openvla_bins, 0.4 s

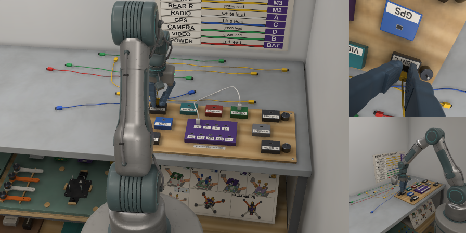R -64 -49 1808, -2 73 69, -100 -8 5, 11. Base. Camera 1964, -3 -76 -65

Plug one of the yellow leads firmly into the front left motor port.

128 134 133 123 128 129 0 128 128 128
